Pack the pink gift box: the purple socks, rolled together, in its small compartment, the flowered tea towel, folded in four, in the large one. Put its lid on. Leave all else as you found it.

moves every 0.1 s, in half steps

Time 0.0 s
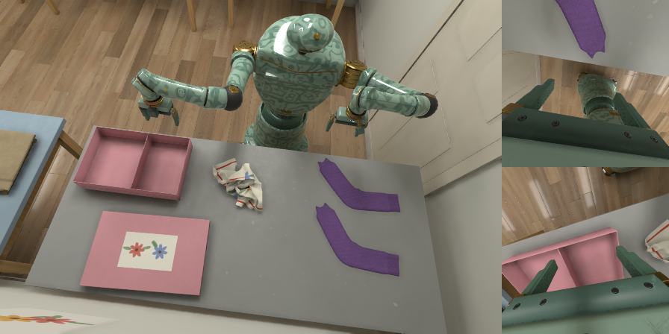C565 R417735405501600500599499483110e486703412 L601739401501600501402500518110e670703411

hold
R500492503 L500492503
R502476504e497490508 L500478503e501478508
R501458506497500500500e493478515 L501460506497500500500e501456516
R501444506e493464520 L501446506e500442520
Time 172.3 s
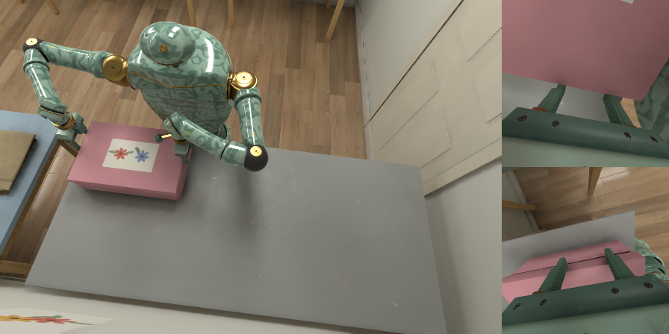C565 R331757393499600501511499599070e301699458 L442757381501600500512499599070e508704351

R507506500 L499506502
R504506501 L499504502
L499502502
hold
hold
R504500501
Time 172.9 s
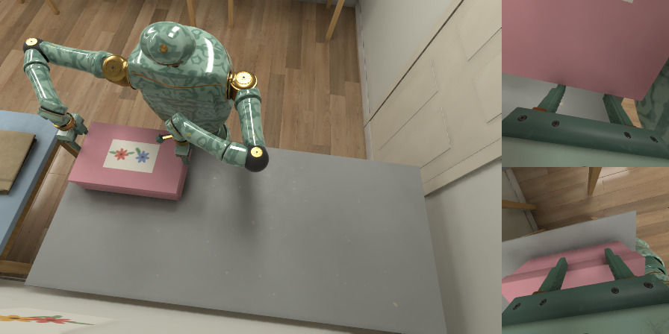C565 R331758393499600501511499599070e301699458 L443758381501600501512499599070e509705351

L497500500499502502500
R503502500498500499500 L497502500
R503506500 L499506502
R504512501 L499510502499502502500
R504514501 L499514502
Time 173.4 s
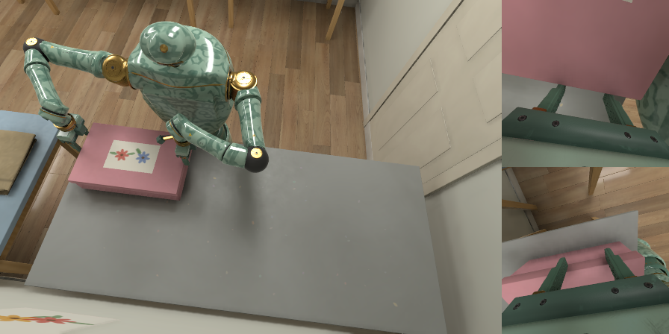C565 R331760393499600500511500599070e301699459 L443760381500600500513500599070e509706351

R504510501
hold
hold
hold
R504506501 L497508500
R504514501 L497516500502502501500
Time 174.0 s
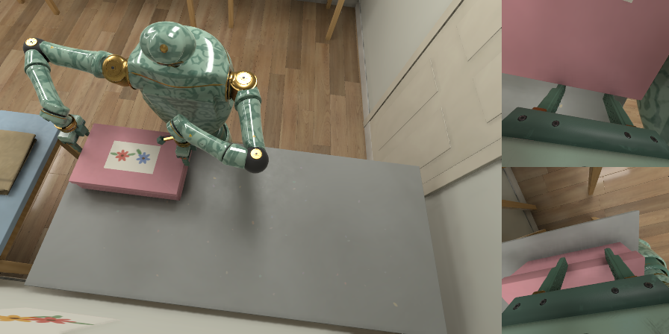C565 R331762394499600500512500599070e301699459 L443762381500600500513500599070e509708351

R506518499501498498500 L497518500
R506518499 L497516500502500501500
hold
R504504501501500498500 L499504502
hold
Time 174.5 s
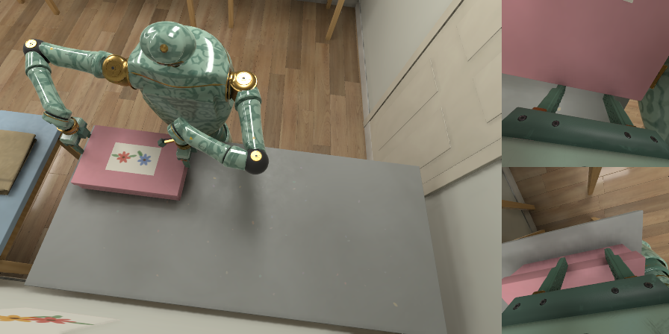C565 R331765393499600501512499599070e301700458 L443765381500600501512499599070e509711351

hold
hold
R492500501 L508500499
R480494503 L522496497
R466470505 L535470497e538484506
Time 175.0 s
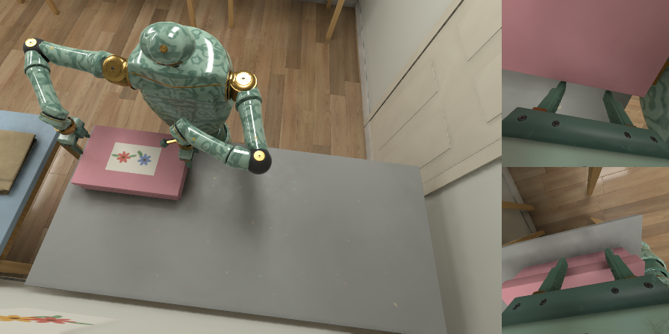C565 R328764394500600502511498599070e301699459 L446764380500600501513499599070e512711352

R465442506 L538442499
R466424512 L535422504
R471416515 L530414510
R476410525 L527408521
R482406534e516474535 L525404529e520418520
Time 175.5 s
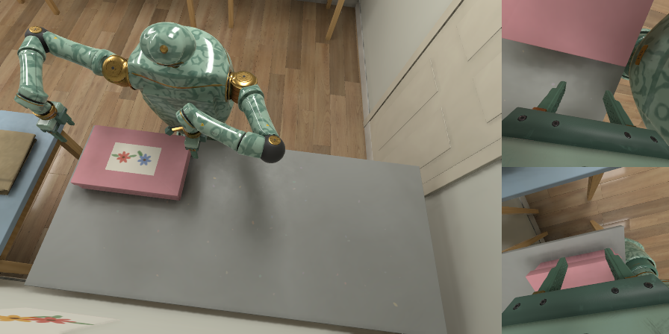C565 R320743398500600501511499599070e304693467 L454743382500600501513499599070e521694355

R487402543e520470540 L524400541501502498500e515416524
R493406545e524464541 L520404546
R497438533e518472526 L511436531
hold
hold
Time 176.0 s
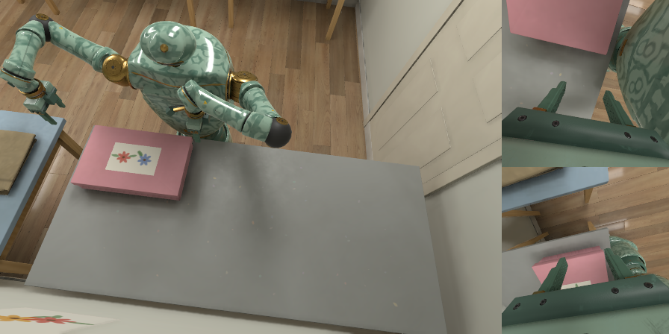C565 R319728405500600501511499599070e308687475 L457728389500600501513499599070e523679360

L500500500
hold
hold
R499498502 L500498503
R498498503
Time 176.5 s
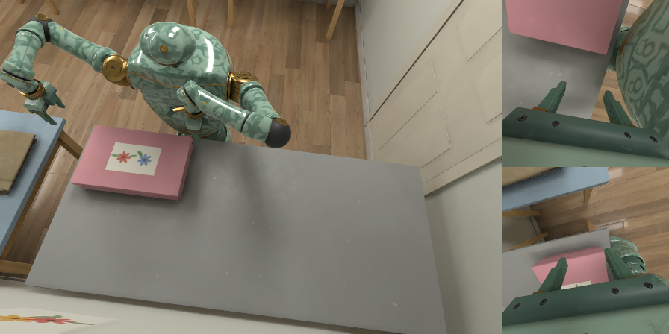C565 R319728405500600501511499599070e308687474 L457728389501600501513499599070e523679360

hold
hold
L500498500
hold
hold
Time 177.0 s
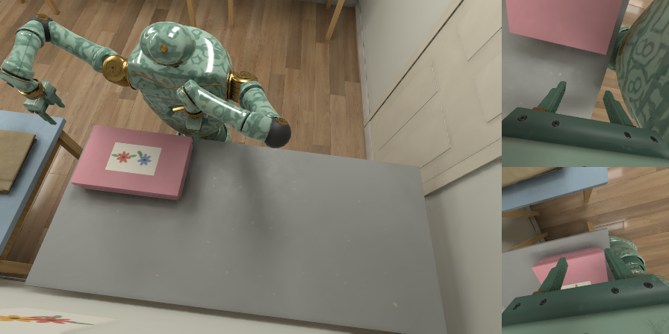C565 R319728405500600501511499599070e309687475 L457727389501600501513499599070e523678360

hold
hold
hold
hold
hold
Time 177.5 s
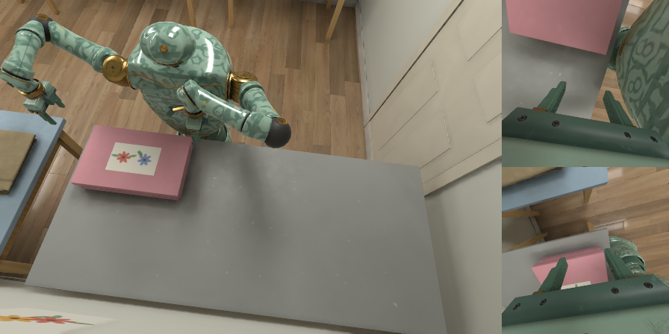C565 R319728405500600501511499599070e309687475 L457727389501600501513499599070e523678360

done
